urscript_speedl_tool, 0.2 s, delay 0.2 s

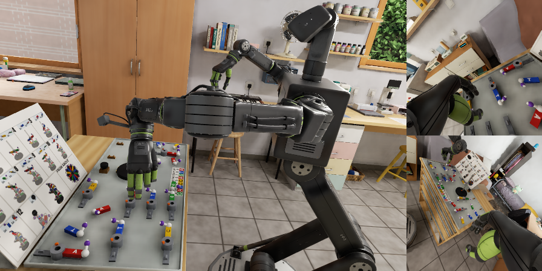R 112 237 1244, 0 100 0, -85 0 -53, 32, tips 15 23 124, 24 70 126, 6 70 125, -10 40 66, -21 39 60. L -139 418 593, 1 100 0, -22 0 97, 31, tips 15 -24 125, 24 -70 126, 6 -70 125, -10 -40 66, -21 -39 59. Base. Camera 547, 4 37 93, 99 -11 0

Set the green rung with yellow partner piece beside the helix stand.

speedl(in_tool([-0.013, -0.007, 0.005, -0.01, 0.01, 0.00]), a=5) # right
rq_move(170) # right
set_thumb([0.000, 0.000, 0.000]) # right
set_index([0.000, 0.000, 0.000]) # right
set_middle([0.000, 0.000, 0.000]) # right
set_ring([0.000, 0.000, 0.000]) # right
set_little([0.000, 0.000, 0.000]) # right
speedl(in_tool([-0.002, 0.012, -0.003, 0.01, 0.00, 0.00]), a=5) # left
rq_move(173) # left
set_thumb([0.000, 0.000, 0.000]) # left
set_index([0.000, 0.000, 0.000]) # left
set_middle([0.000, 0.000, 0.000]) # left
set_ring([0.000, 0.000, 0.000]) # left
set_little([0.000, 0.000, 0.000]) # left
set_base([0.049, -0.215, -0.23])
